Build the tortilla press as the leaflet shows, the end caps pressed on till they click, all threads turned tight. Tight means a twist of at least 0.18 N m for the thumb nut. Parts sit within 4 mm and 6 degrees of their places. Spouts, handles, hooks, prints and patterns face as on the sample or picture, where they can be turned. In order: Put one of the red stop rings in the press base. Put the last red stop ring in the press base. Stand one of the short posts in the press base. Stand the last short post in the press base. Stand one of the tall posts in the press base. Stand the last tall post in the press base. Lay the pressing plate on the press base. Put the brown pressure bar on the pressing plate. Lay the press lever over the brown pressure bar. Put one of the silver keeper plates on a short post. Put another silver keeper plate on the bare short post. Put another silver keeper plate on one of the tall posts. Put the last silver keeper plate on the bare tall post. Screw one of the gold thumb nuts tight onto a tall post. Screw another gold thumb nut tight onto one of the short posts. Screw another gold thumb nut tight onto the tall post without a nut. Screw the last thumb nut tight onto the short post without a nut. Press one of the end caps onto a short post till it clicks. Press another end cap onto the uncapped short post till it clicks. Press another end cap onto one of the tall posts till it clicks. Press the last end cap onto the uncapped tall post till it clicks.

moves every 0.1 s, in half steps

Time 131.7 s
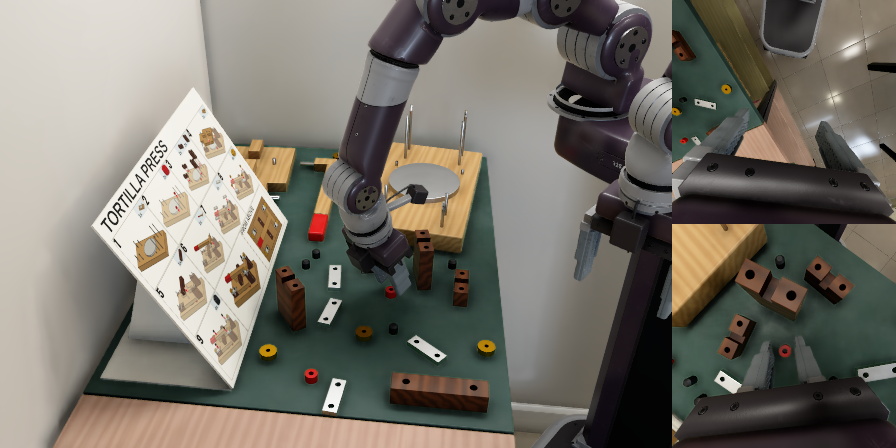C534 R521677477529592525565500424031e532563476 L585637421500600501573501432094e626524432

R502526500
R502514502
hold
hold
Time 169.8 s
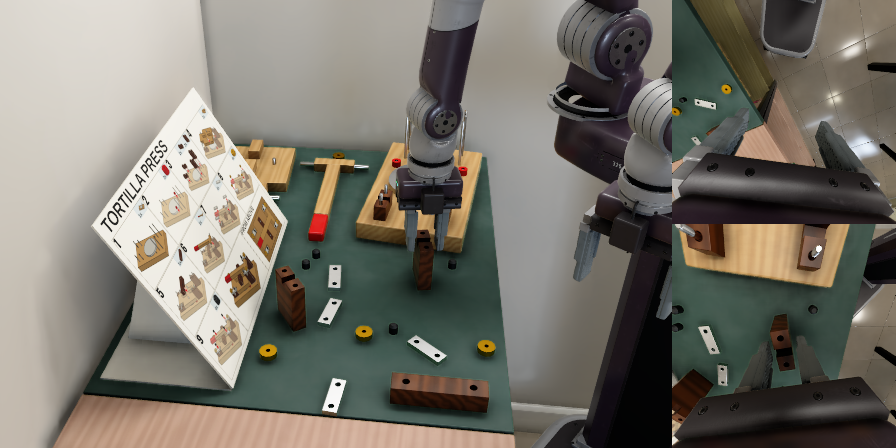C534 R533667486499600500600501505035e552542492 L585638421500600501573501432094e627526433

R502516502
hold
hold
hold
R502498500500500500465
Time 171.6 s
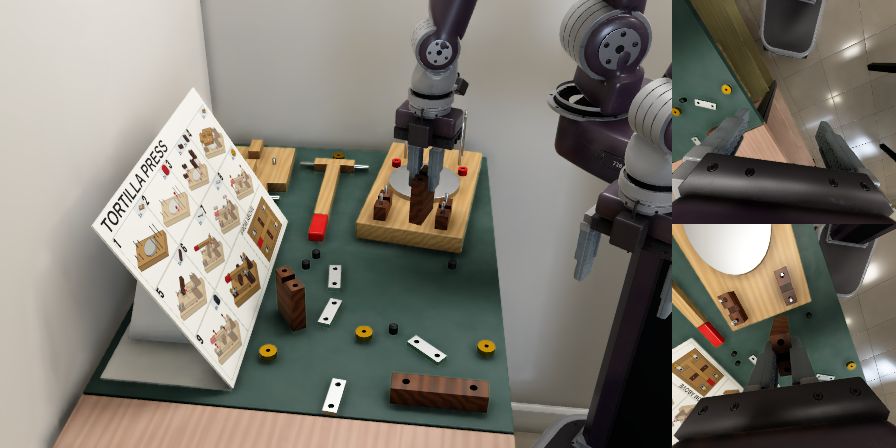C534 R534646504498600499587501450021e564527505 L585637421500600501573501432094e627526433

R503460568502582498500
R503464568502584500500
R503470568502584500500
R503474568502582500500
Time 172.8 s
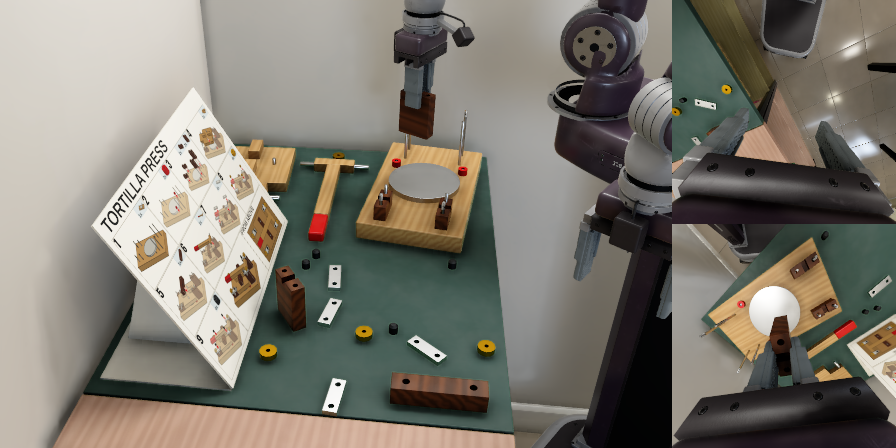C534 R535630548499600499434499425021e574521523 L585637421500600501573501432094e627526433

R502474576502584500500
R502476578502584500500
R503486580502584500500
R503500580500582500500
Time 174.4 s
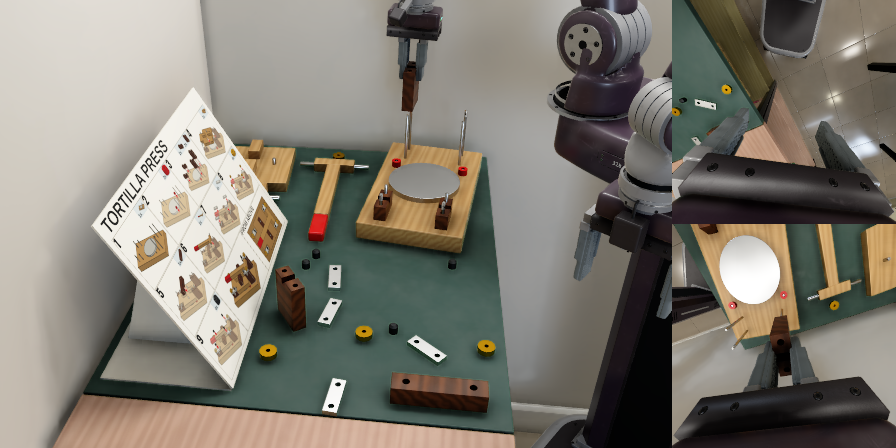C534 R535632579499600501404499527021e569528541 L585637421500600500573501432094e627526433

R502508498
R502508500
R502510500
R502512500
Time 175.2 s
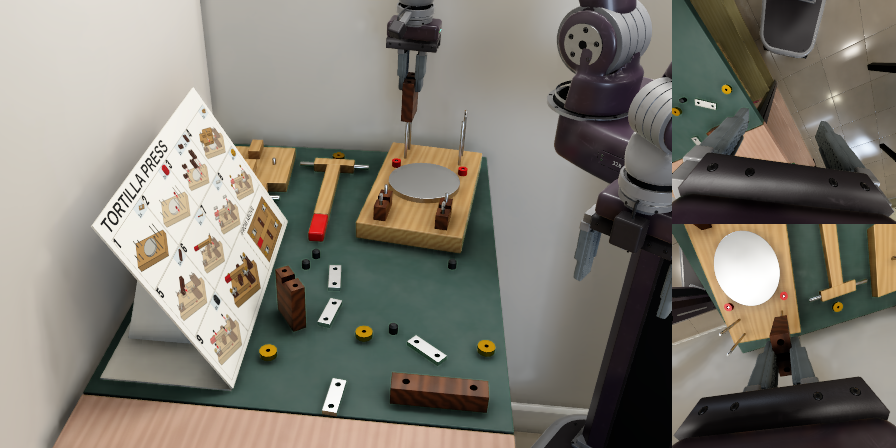C534 R535638579499600500404499527021e567530543 L585637421500600500573501432094e627526433

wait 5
R502498498
hold
hold
hold
R502508498
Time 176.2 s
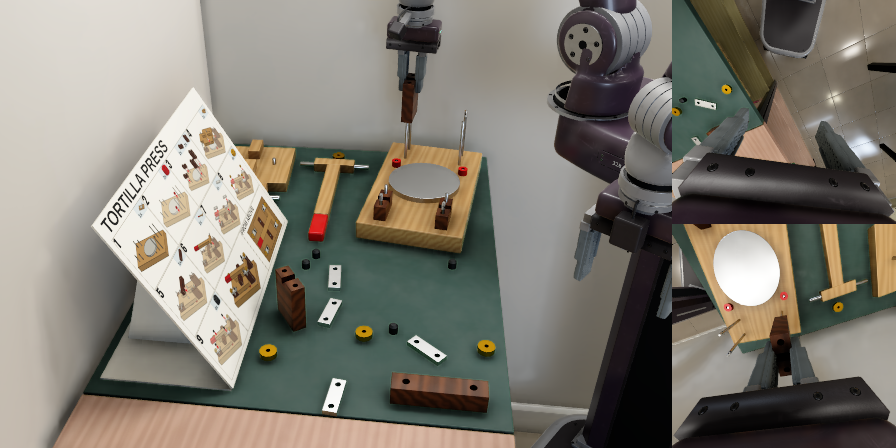C534 R535638579499600501404499527021e567530543 L585637421500600500573501432094e627526433

R502522498
R500538500
R500548500
R502554498
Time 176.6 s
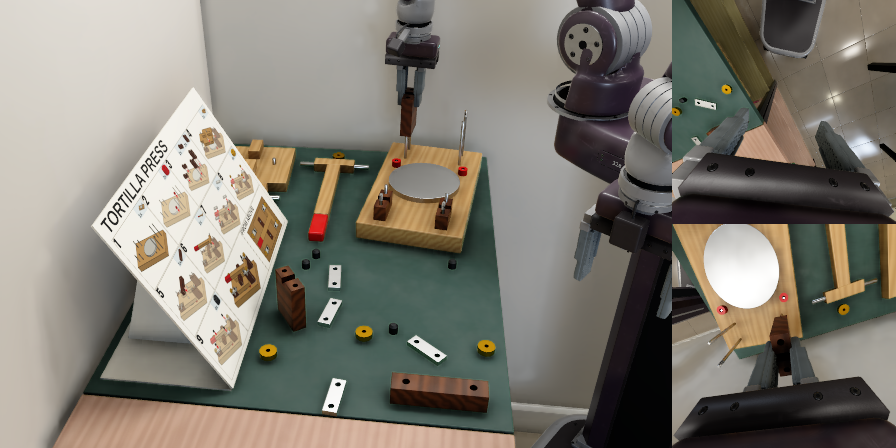C534 R535647579499600500404499527021e564535546 L585637421500600500573501432094e627526433

R502554498
R504550497
R504544497
R502530500
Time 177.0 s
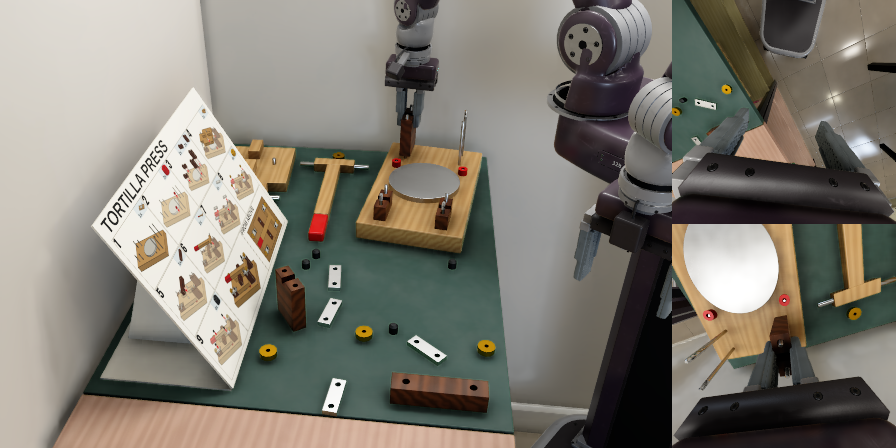C534 R535657579499600500404499527021e561541550 L585637421500600500573501432094e627526433

R502518500
hold
R502500498
hold
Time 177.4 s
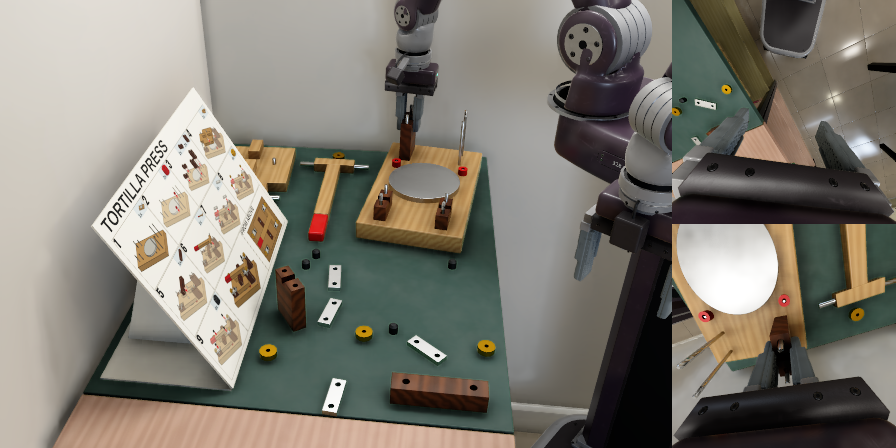C534 R535659579499600501404499527021e560543551 L585637421500600500573501432094e627526433

hold
R502500498500500500510
R502500498500500500507
hold
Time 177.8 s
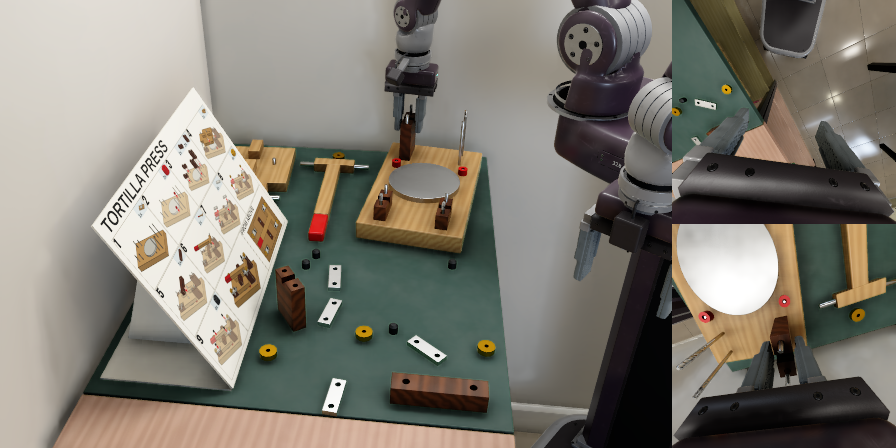C534 R535659579499600500404499527031e560543551 L585637421500600500573501432094e627526433

hold
hold
hold
hold
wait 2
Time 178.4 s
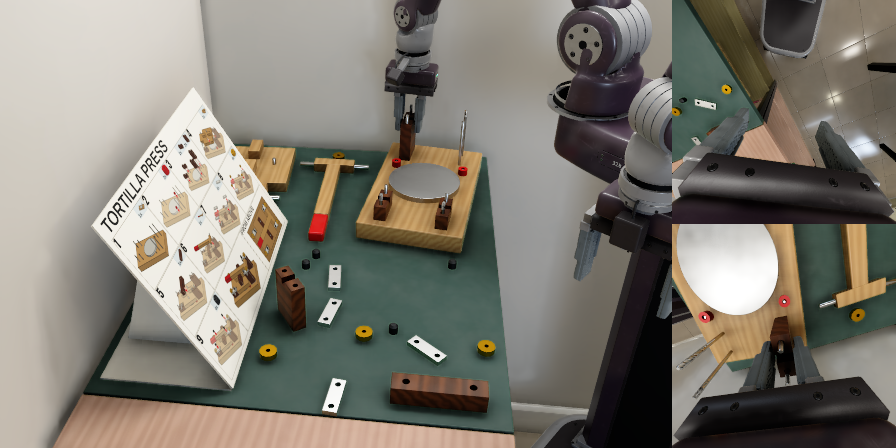C534 R535659579499600501404499527028e560543551 L585637421500600500573501432094e627526433

R502484500
R502464500
R499436496
R496418488500498500500
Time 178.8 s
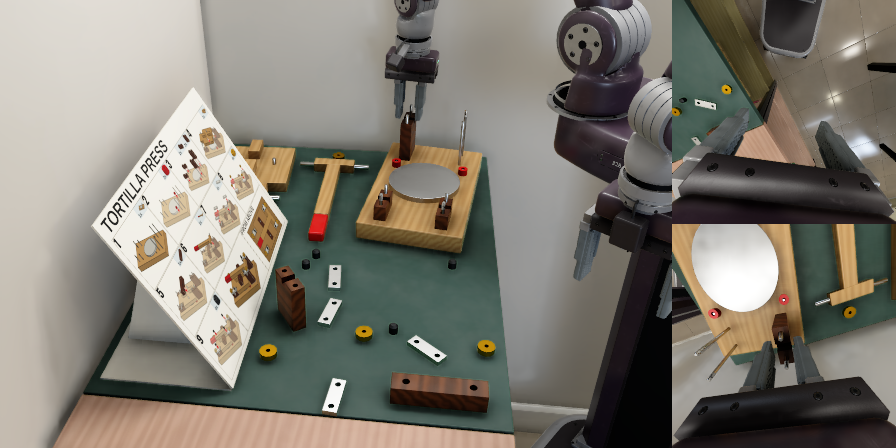C534 R534652579499600501404499527028e562539548 L585637421500600500573500432094e627526433

R485426462500492500500
R473450433500488498500
R462480412498484498500
R455500403498482500507
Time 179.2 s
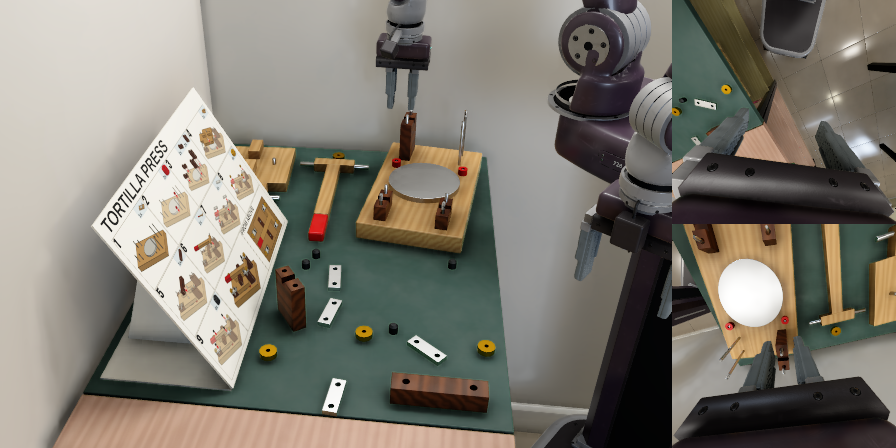C534 R529642567499600501402499519028e563531538 L585637421500600500573501432094e627526433

R454510397498482500500
R456510395498482500500
R458510395498480500500
R456510395498480500500
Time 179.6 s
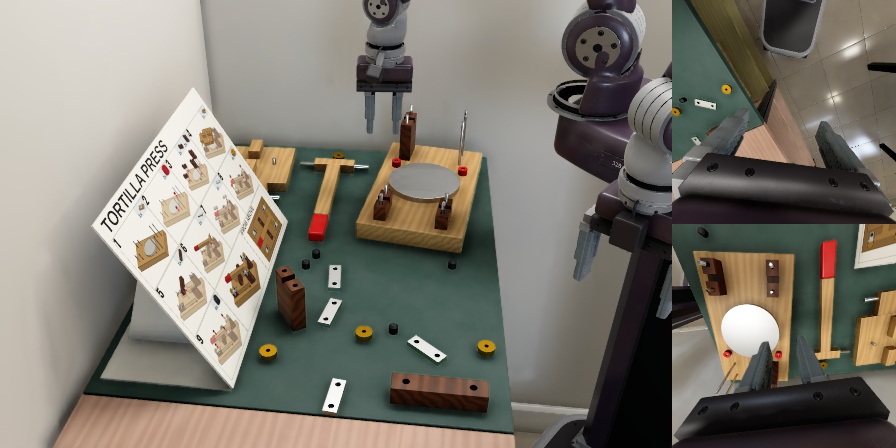C534 R518644544500600501400500504035e557531528 L585637421500600500573500432094e627526433

R454510395498482502500
R454510395498482502500
R454510395498480500500
R454510395498480500500
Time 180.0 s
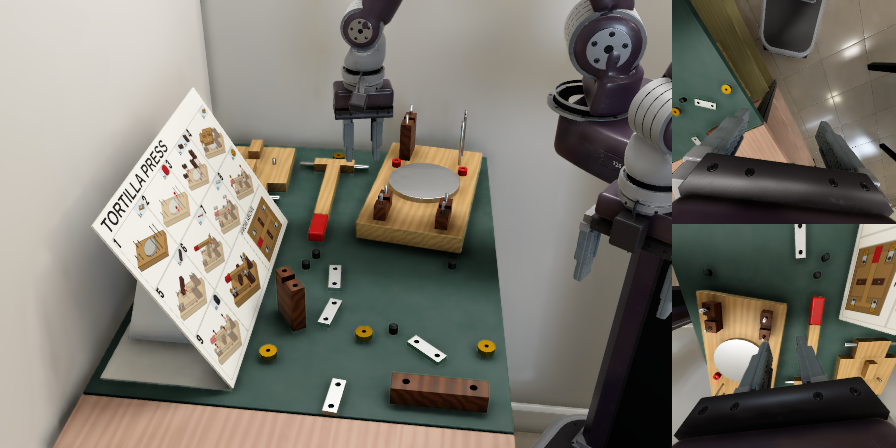C534 R508646522500600501400500491035e550533517 L585637421500600500573501432094e627526433

R454510395498480502500
R456510395498480502500
R456510397498482500500
R456510395498482500500
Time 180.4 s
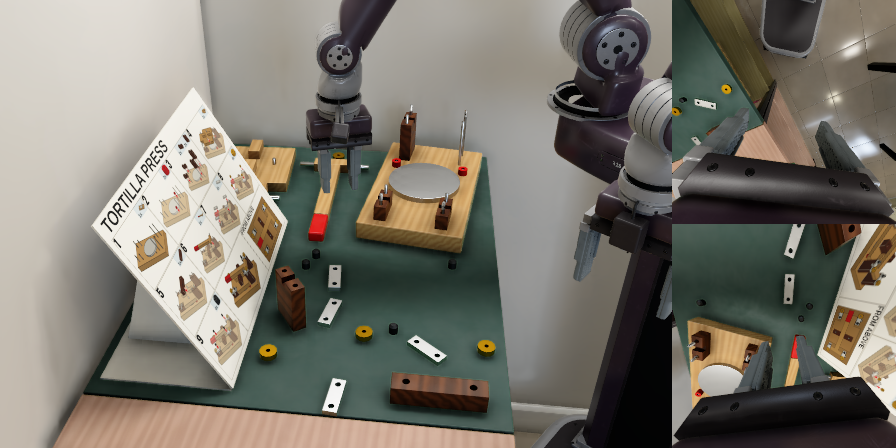C534 R498649501500600501403500477035e544538506 L585637421500600500573501432094e627526433

R456510395498480500500
R454510395498480502500
R456512395498480502500
R456514397498482502500
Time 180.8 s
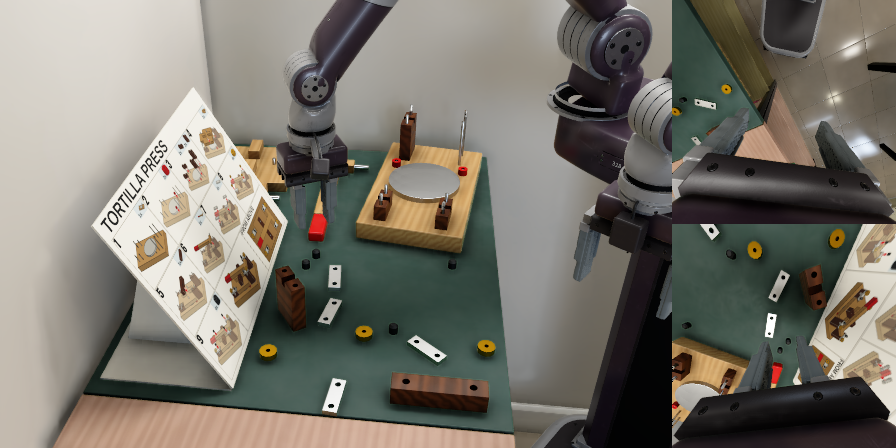C534 R488651480500600501407500464035e538545494 L585638421500600500573501432094e627526433

R459520403498482500500
R462526412498484500500
R473524433498488502500
R484516458498492502500
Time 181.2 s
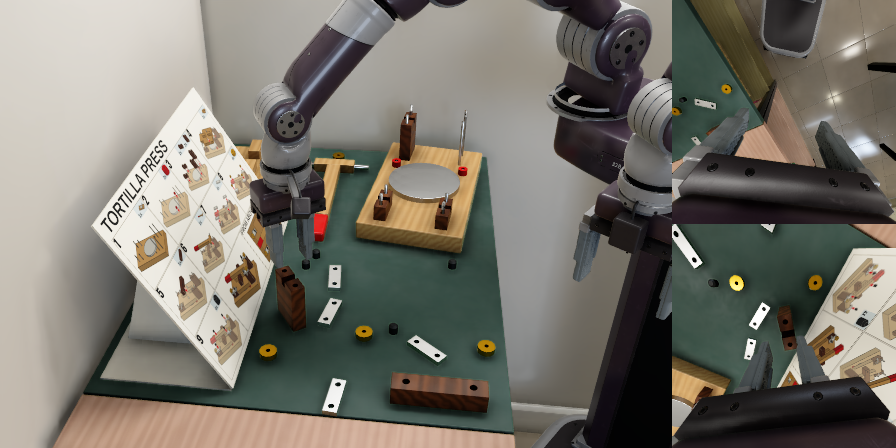C534 R481656464500600501411500455035e533556484 L584638421500600500573501432094e627526433

R493506479
hold
hold
hold
hold
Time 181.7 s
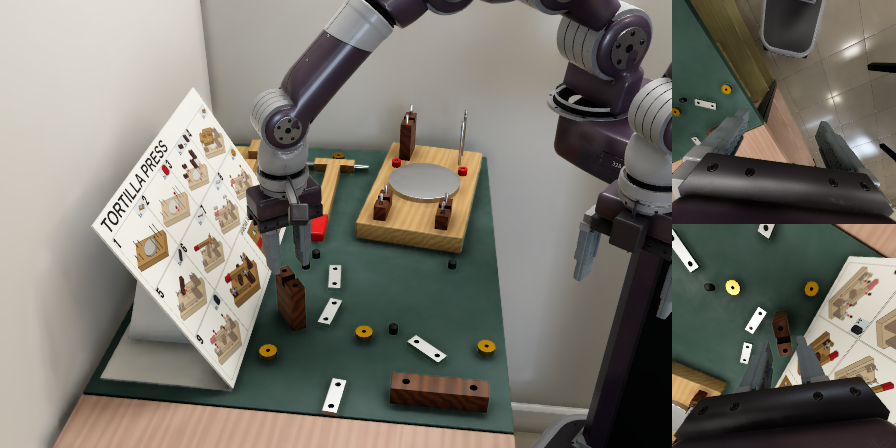C534 R480656462499600500411500454035e532558482 L585637421500600501573501432094e627526433

hold
R504510501
R504524501
R504538501
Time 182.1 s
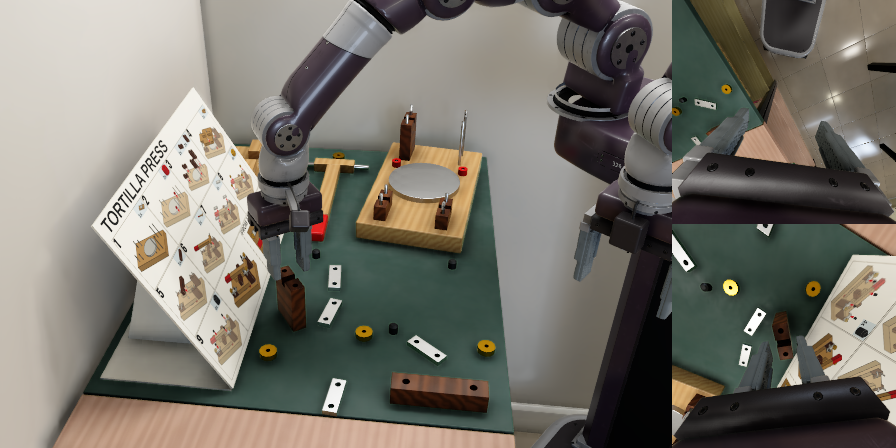C534 R480660462499600500411500454035e532559482 L585637421500600501573501432094e627526433

R504542501
R504538501
R502528500
R504516499
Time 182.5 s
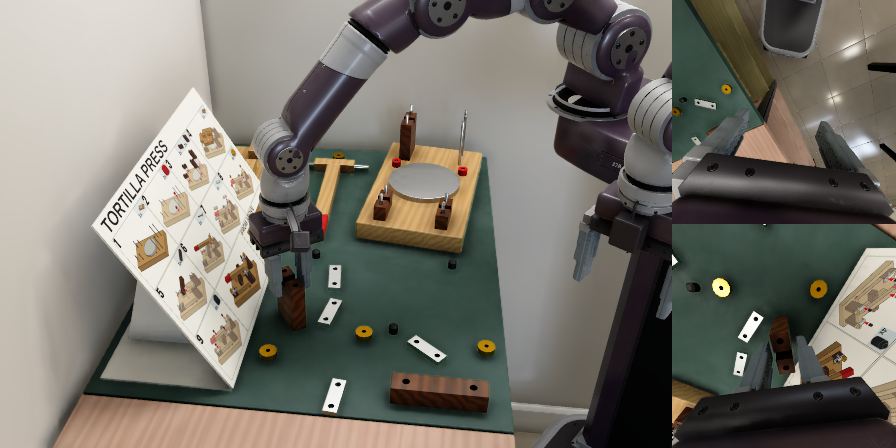C534 R480668462500600500411500454035e530565482 L585638421500600501573501432094e627526433

hold
hold
hold
R502496502500500500465
hold
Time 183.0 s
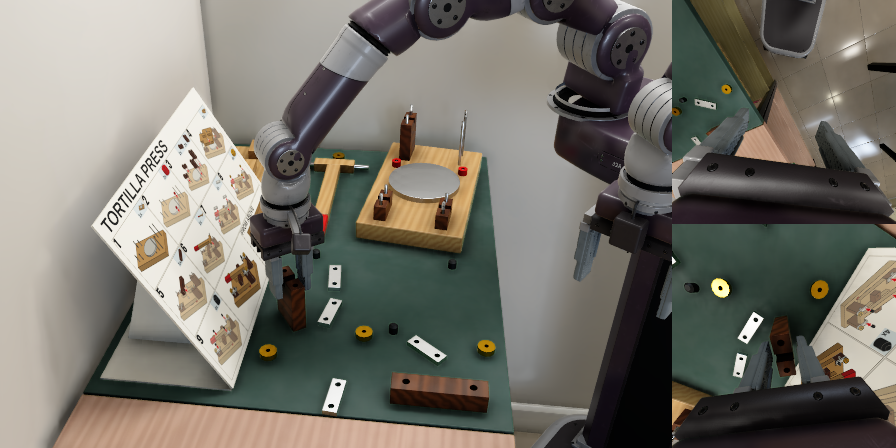C534 R481668463500600500411500454033e530566482 L585637421500600501573501432094e627526433

hold
R502498500
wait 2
R504484501
R507468507500502500500
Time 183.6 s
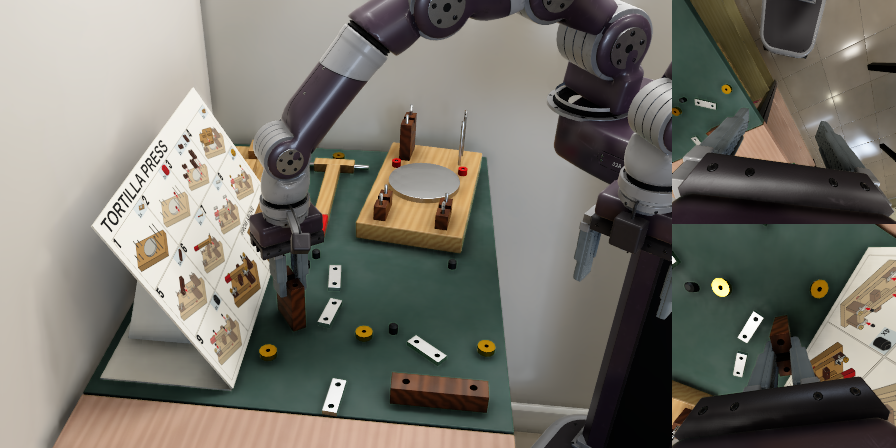C534 R481667463500600500411500454021e530565482 L585638421500600501573501432094e627526433

R522448525500506500500
R539440547500510500500
R554444569500514500500
R564456582500516500500
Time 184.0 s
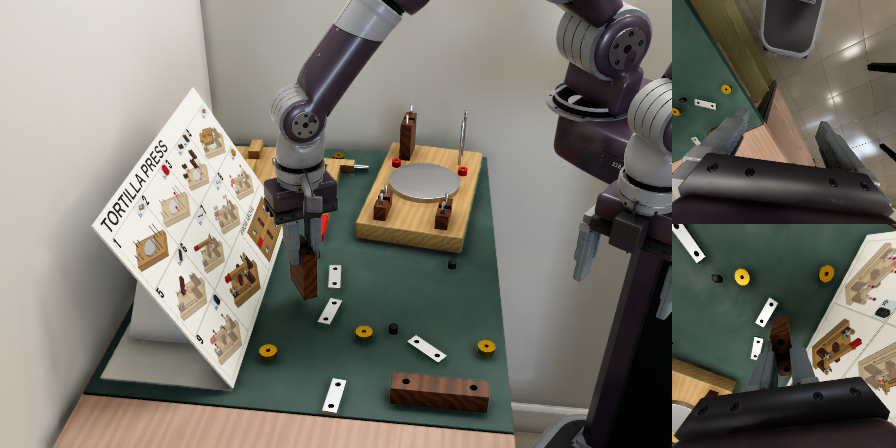C534 R487657471499600499408499460021e535552487 L585638421500600501573501432094e627526433

R567462590500516498500
R567464590502518498500
R567464590502518498500
R568464588502518500500
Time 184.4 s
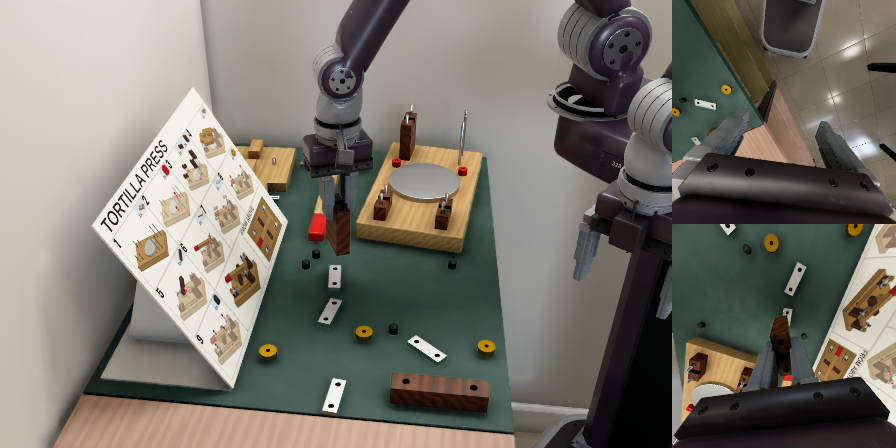C534 R500650490499600499404499472021e544539498 L585638421500600501573501432094e627526433

R568464588502516498500
R569464590502516498500
R569466592502518498500
R569466590502518500500
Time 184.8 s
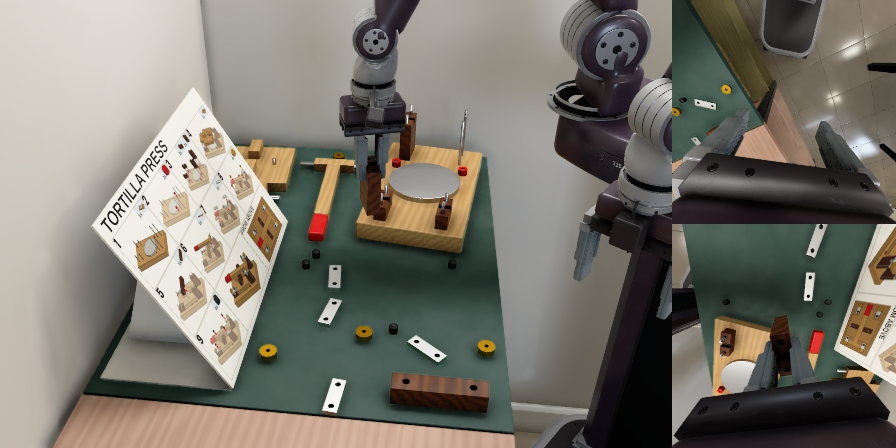C534 R514643508499600499401499483021e555529508 L585638421500600501573501432094e627526433

R569466590502518500500
R569466590502518498500
R569466590502518498500
R567466590502518498500
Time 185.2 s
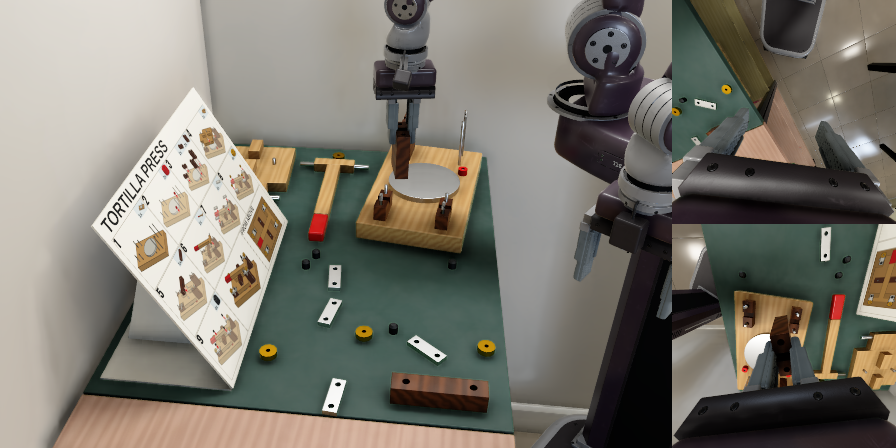C534 R527637526499600499400499496021e567523516 L585637421500600501573501432094e627526433

R569466590502516498500
R569466590502516498500
R569466590504518499500
R569468590504518497500e535480521 Le502500500
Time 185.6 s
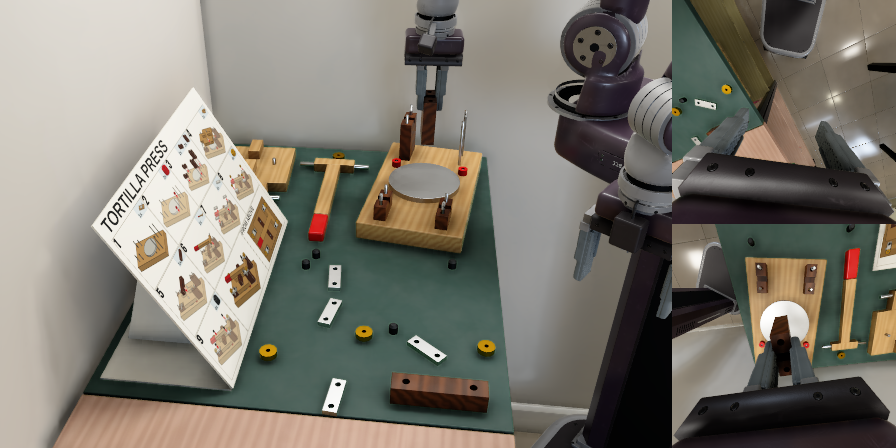C534 R541630545499600499400499508021e578519521 L585637421500600501573501432094e627526433

R567476590502518498500
R567486590502518498500
R564504588502516498500
R559518577502514498500
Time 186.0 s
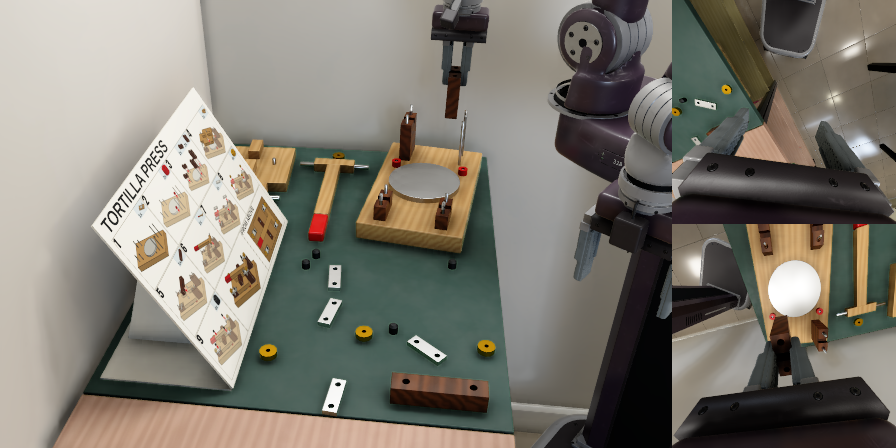C534 R553627561499600500402499519021e582518528 L585638421500600501573501432094e627526433

R546522558502512498500
R531514538502508500500
R517506518
hold
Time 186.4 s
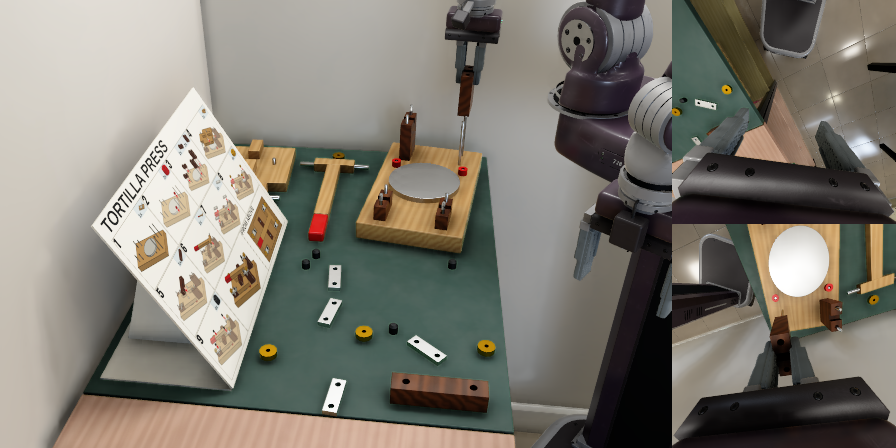C534 R561631572499600500403499526021e583520534 L585637422500600500573501432094e627526433

hold
hold
R502502500
R502506500
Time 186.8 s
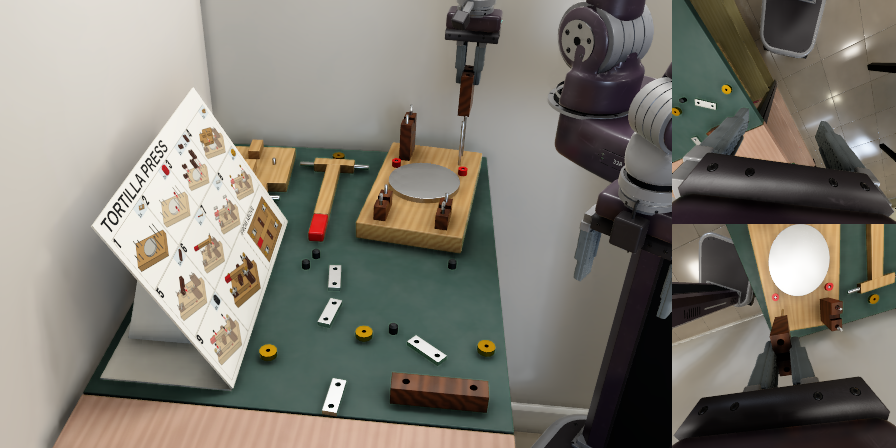C534 R561631572500600500403500526021e583520534 L585637421500600500573501432094e627526433

R502508500
R502508500
R504508497
R504510497
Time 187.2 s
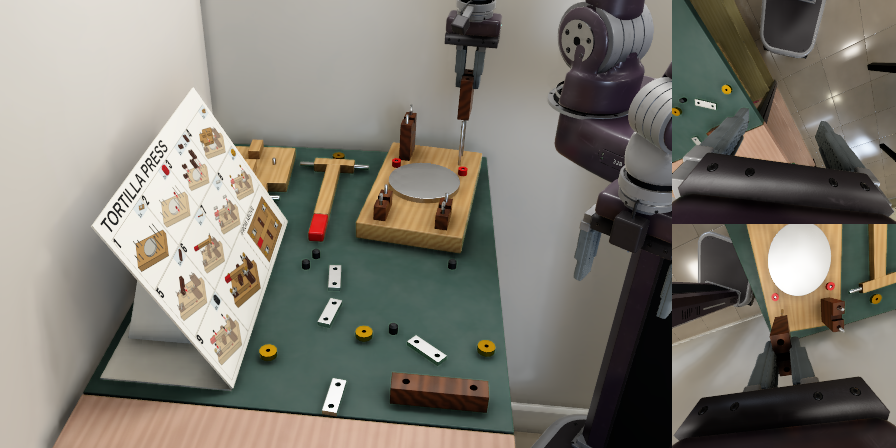C534 R561634572500600500403500526021e582521536 L585637421500600500573501432094e627526433

R502512498
R502514500502500500500
R502514500
R502512498
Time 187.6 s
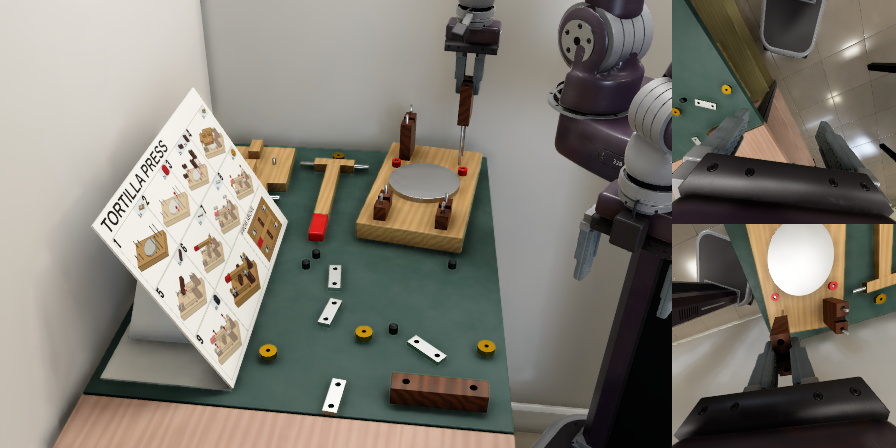C534 R561637572500600501403500526021e581522538 L585637421500600500573501432094e627526433

R502506498
R502502498
hold
hold
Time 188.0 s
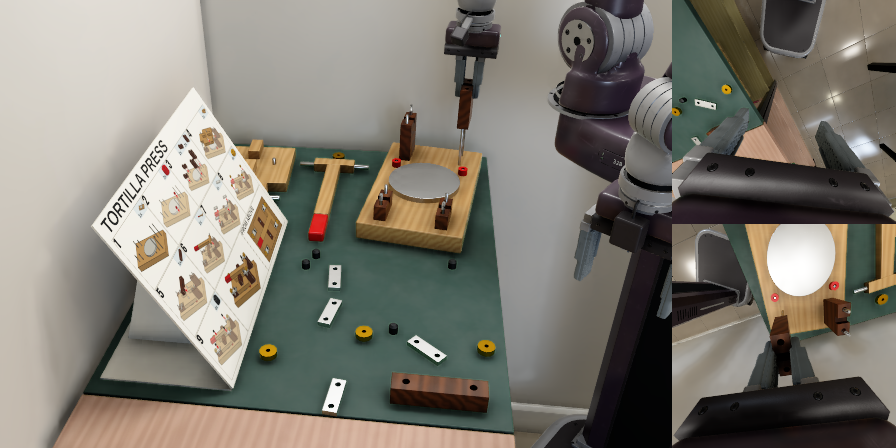C534 R561638572500600501403500526021e580523538 L585637421500600500573501432094e627526433

R502508498
R502522498
R502538500
R502548500
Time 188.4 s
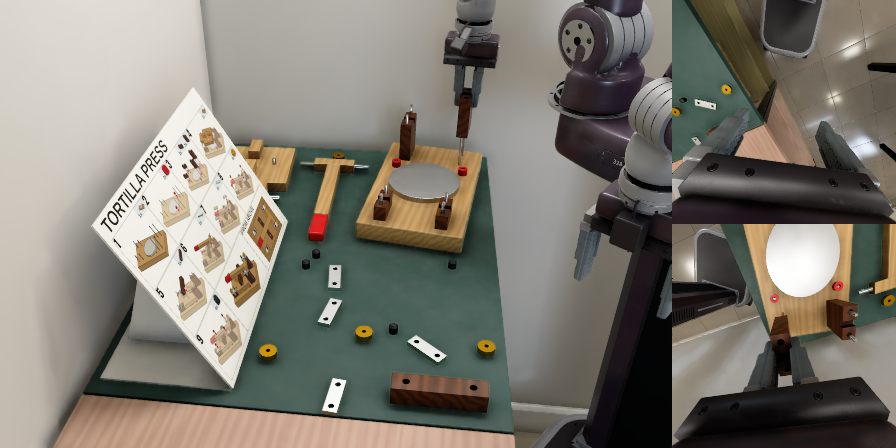C534 R561644572500600501403500526021e579526541 L585637421500600500573501432094e627526433

R502554498
R502552498
R502550498
R502544500
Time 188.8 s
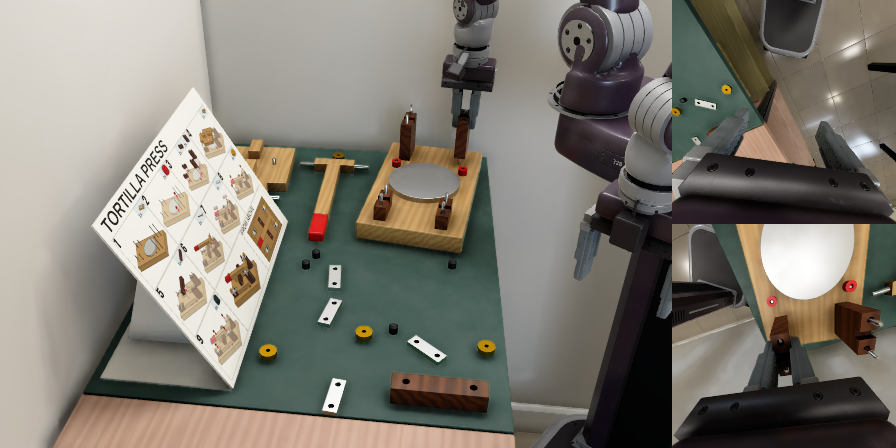C534 R561654572500600501403500526021e575533548 L585637421500600500573501432094e627526433

R502530498
R502516498
R502506498
hold
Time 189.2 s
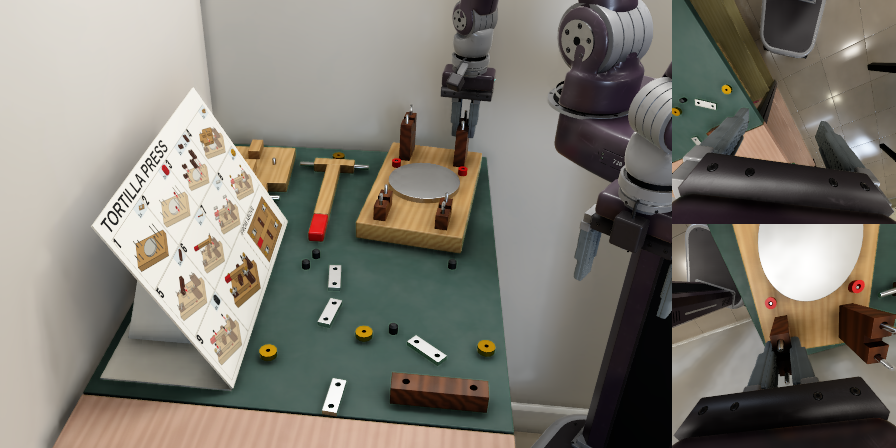C534 R561659572500600501403500526021e573536551 L585637421500600500573501432094e627526433

hold
R502500498500500500510
R502500498500500500507
hold
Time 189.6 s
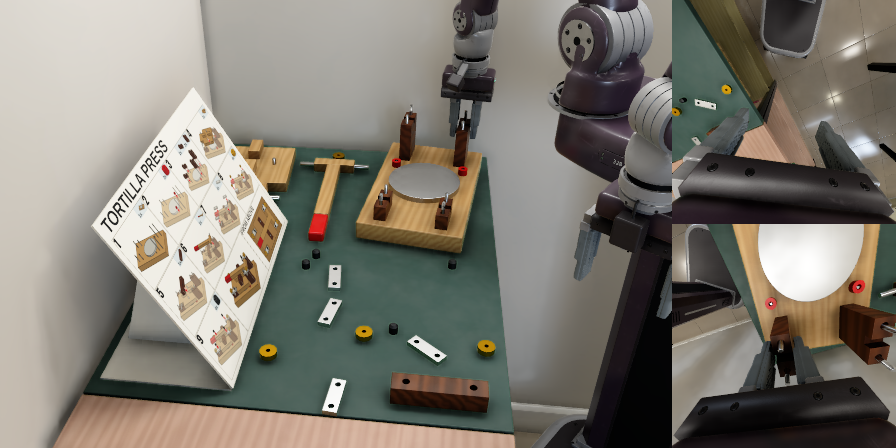C534 R561659572500600501403500526028e573537551 L585637421500600500573501432094e627526433

R502498500
hold
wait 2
R502484498
R500464498
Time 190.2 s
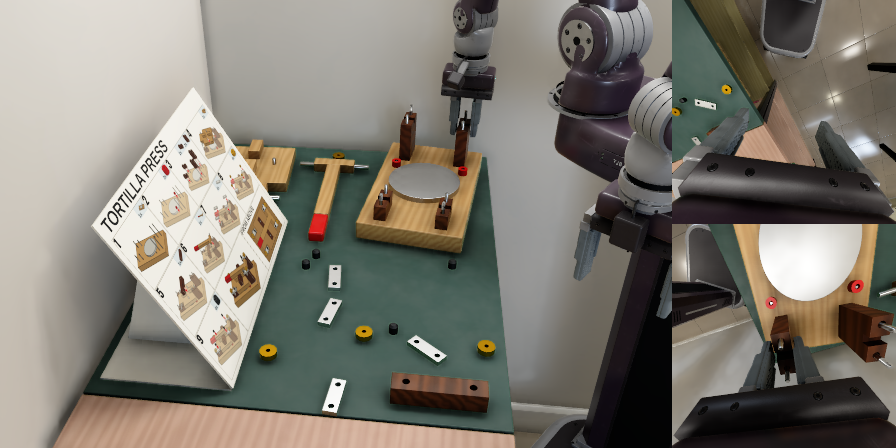C534 R561657572500600501403500526028e573536550 L585637422500600500573500432094e627526433

R496436499500498500500
R488418500500494500500
R459430497502480502500
R427456496503464504536
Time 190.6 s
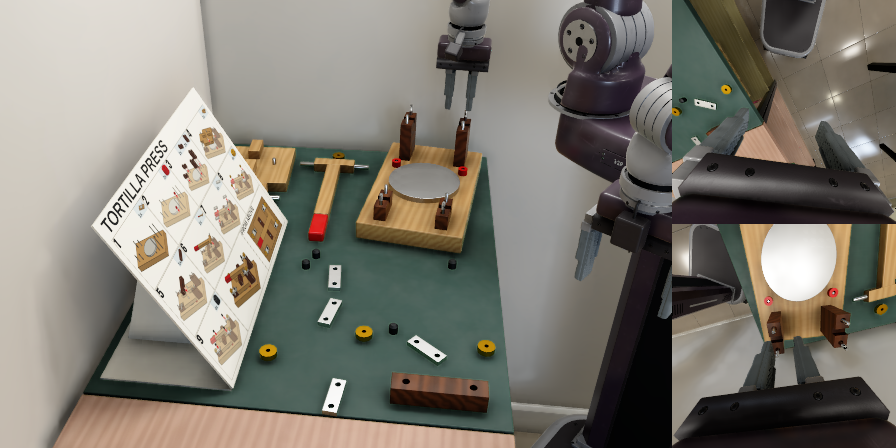C534 R558644572499600502402499520028e576527542 L585637421500600500573501432094e627526433

R400486493505452505500
R386504495505446505500
R382514494505444507500
R384516491505444507500
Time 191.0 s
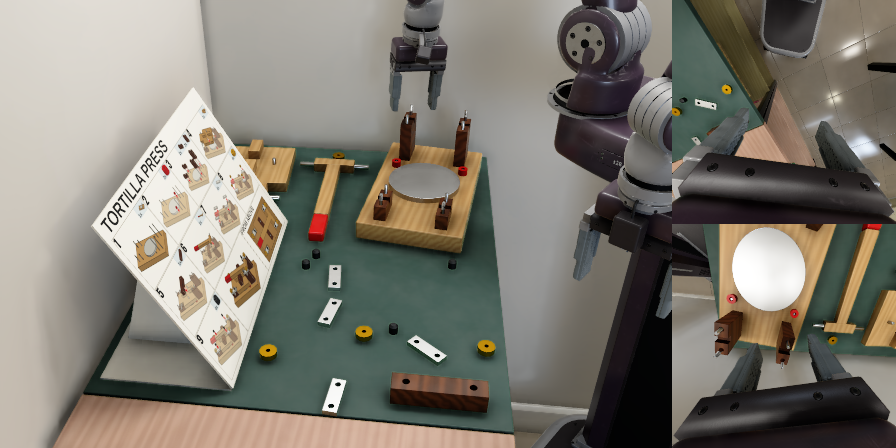C534 R532644571495600504402496479064e566530540 L585637422500600500573501432094e627526433

R386520491507444509500
R386522493507444509500
R386526493507444509500
R384528493507446509500
